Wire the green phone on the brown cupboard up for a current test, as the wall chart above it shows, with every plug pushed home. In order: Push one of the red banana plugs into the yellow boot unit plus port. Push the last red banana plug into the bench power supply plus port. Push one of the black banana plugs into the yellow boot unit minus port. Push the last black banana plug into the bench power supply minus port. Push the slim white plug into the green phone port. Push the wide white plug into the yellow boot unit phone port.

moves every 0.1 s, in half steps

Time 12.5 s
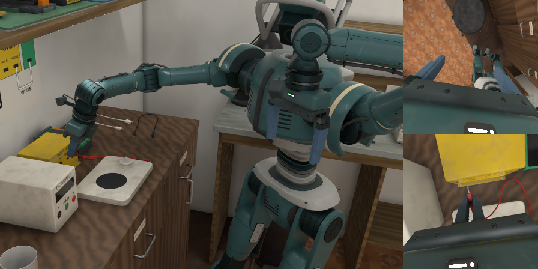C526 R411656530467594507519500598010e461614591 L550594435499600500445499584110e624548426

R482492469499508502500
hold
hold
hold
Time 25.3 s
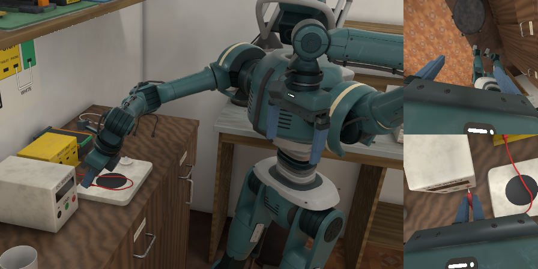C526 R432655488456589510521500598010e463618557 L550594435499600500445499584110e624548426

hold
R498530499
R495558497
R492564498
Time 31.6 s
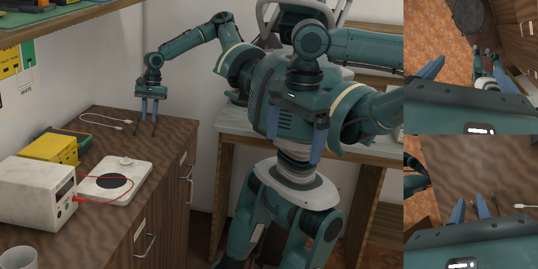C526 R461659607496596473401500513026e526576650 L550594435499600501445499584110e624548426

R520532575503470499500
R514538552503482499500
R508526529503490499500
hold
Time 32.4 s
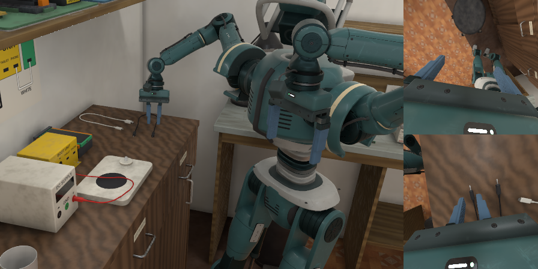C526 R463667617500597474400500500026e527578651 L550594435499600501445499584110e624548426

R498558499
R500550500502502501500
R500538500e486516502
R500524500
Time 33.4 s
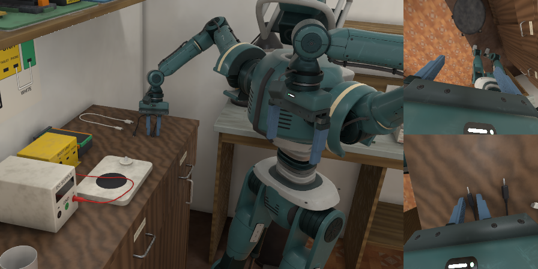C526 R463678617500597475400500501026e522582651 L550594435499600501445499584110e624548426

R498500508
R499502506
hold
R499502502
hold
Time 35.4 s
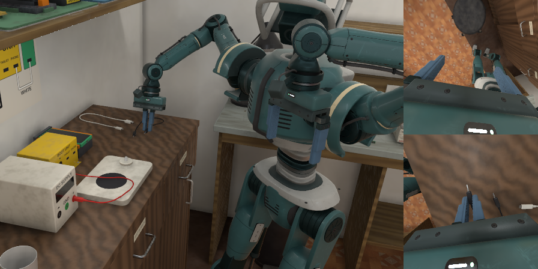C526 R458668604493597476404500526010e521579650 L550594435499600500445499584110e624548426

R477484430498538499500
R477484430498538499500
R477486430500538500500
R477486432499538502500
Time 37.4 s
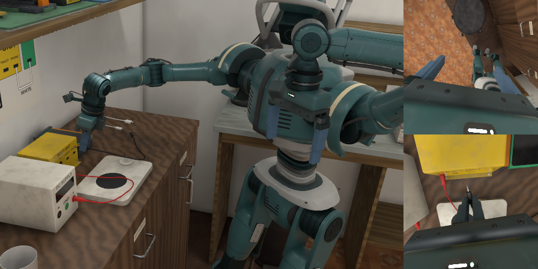C526 R416656539475597503513500599010e465613605 L550594435499600500445499584110e624548426

R456492455500528500500
R464494461502518501500
R478496477501508503500
hold
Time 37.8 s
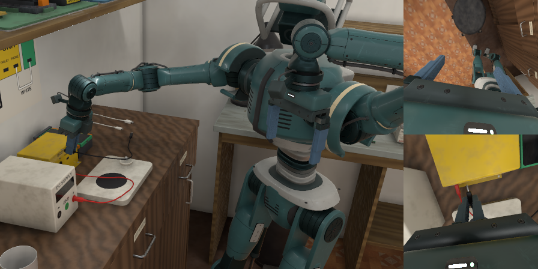C526 R409655532475597507525500597010e461613592 L550594435499600501445499584110e624548426

hold
hold
R500520500
R501538498
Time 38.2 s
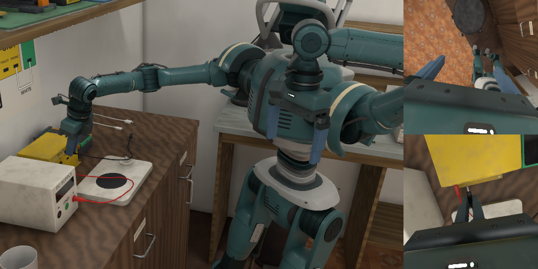C526 R409658532475597507525500597010e462614593 L550594435499600501445499584110e624548426

R501552498e504514502
R500554500499500502500e504514505
R498544504e503512504
R496528503
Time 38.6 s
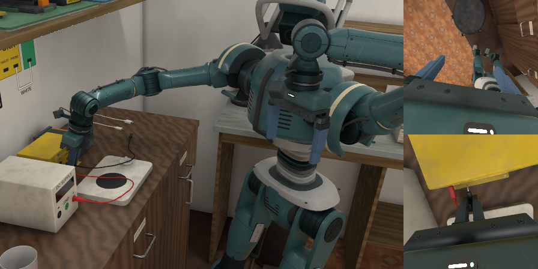C526 R409668532474596506525500597010e462617593 L550594435499600501445499584110e624548426

R497514501
hold
hold
hold
R497498501
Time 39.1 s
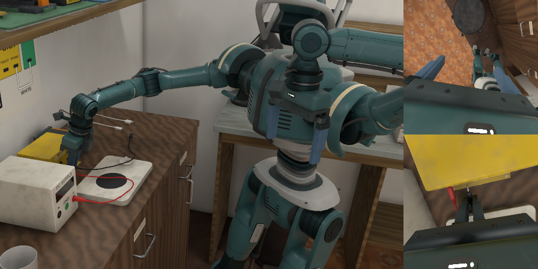C526 R409669532474596506525500597010e463618593 L550594435499600500445499584110e624548426

R493498501
R488498501
R487500503
R482500504
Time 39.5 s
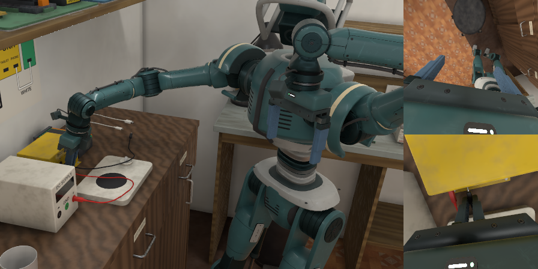C526 R407668533475597506525500597010e462617592 L550594435499600500445499584110e624548426

R478500504
R477500506
R474500507
R479500505
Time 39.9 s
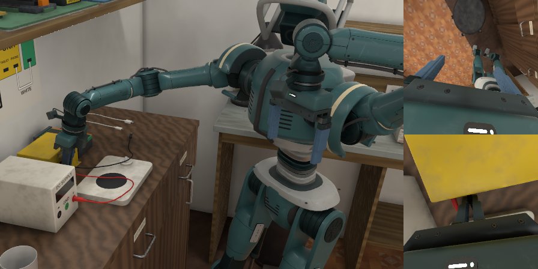C526 R405668533476597506524500597010e462617591 L550594435499600501445499584110e624548426

hold
hold
R492500503
R500500500
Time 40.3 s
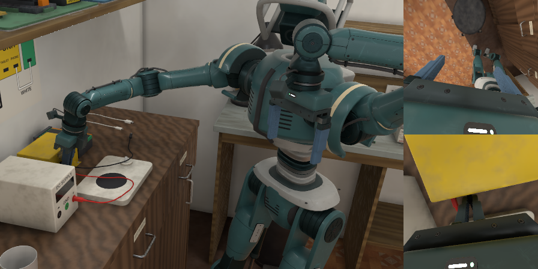C526 R405668533475597506525500597010e462617591 L550594435499600501445499584110e624548426

R503500499
hold
hold
hold
R500498500500500500514
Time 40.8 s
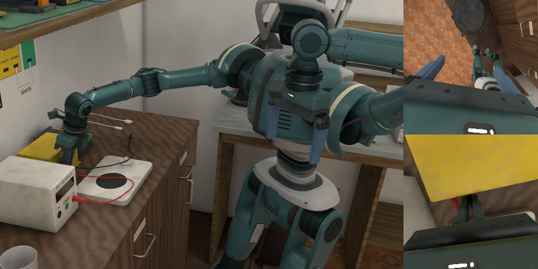C526 R405668533474596506525500597010e462617592 L550594435499600501445499584110e624548426

R500500500500500500511
hold
hold
hold
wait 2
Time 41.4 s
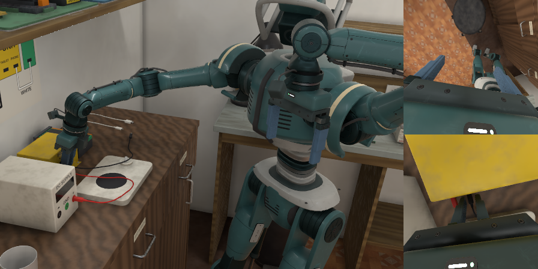C526 R405668533474596506525500597021e462617592 L550594435499600501445499584110e624548426

R505472498502504501505
R513446502502510501500
R519444519500520504500
R526460541502530505500
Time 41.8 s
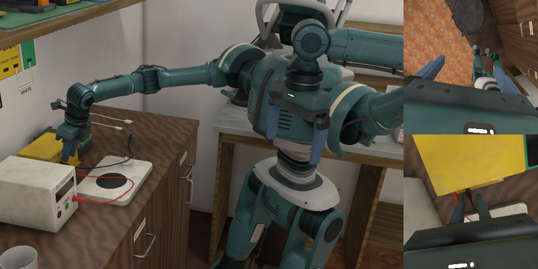C526 R407660535473596509532500595026e462615594 L550594435499600501445499584110e624548426

R530478560504534506500
R534492574504536506500
R536500579504534505500
R536500579504534505500e522484558
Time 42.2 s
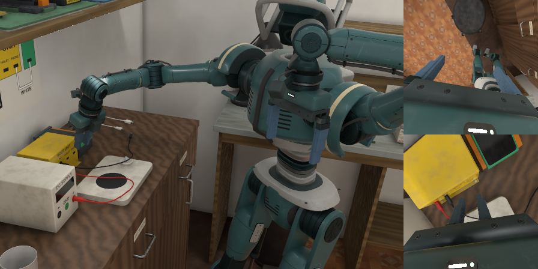C526 R414657550472594518555500583026e466614605 L550594435499600501445499584110e624548426

R537500577504536505500e524484557
R537498577504536505500
R537498577505534503500
R538498580507536504500
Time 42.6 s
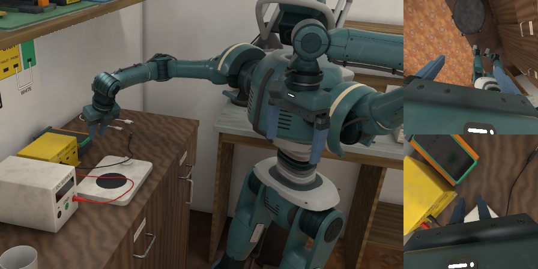C526 R422657567475593528575500566026e471611618 L550594435499600501445499584110e624548426

R539500578507536504500
R539500578505534503500
R539500578505534503500
R539498578508536502500
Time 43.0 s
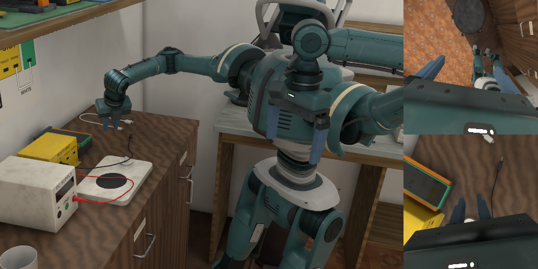C526 R429657582480591537588500547026e479606628 L550594435499600501445499584110e624548426

R538500576508536502500
R539506576506534501500
R539512576506534501500
R537520573506534501500
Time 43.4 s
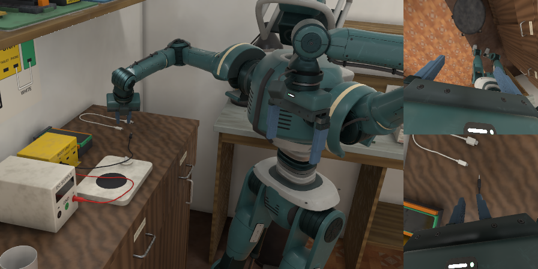C526 R439658601491588547598500519026e487600636 L550594435499600501445499584110e624548426

R529528558506526501500
R522532540504516500500
R511522522503508499500
R504508506
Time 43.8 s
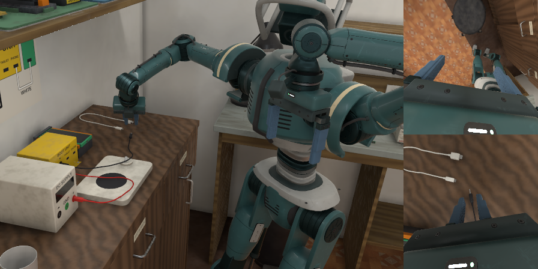C526 R444664610497586550600500505026e491597639 L550594435499600501445499584110e624548426

hold
hold
R495526502498502499500
R492552503498504499500
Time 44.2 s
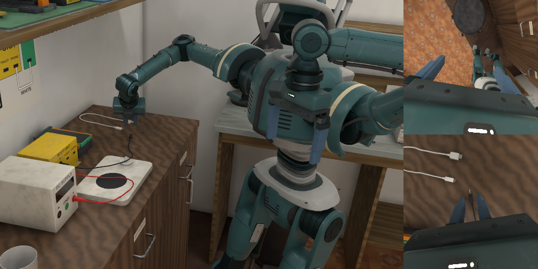C526 R443666610498587550600500504026e490598639 L550594435499600501445499584110e624548426

R494560504
R494552504500502500500
R497538501
R500524500
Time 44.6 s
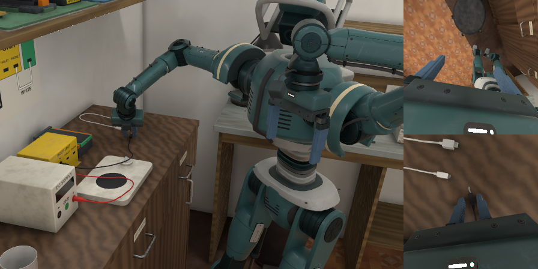C526 R442676611500587550600499502026e488602637 L550594435499600501445499584110e624548426

R500512500499500502500
hold
hold
R500504500498500499474
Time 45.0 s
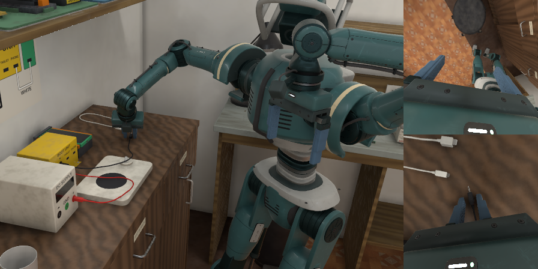C526 R442678611499587550600500502026e488602637 L550594435499600501445499584110e624548426

R500502500
hold
hold
hold
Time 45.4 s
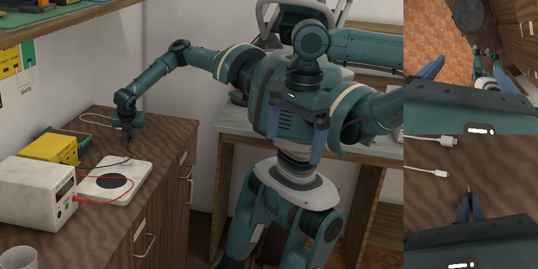C526 R442678610499587549600500502010e488602637 L550594435499600501445499584110e624548426

hold
hold
R502472496501498498500
R504440488501492498500
R505416473500484500500
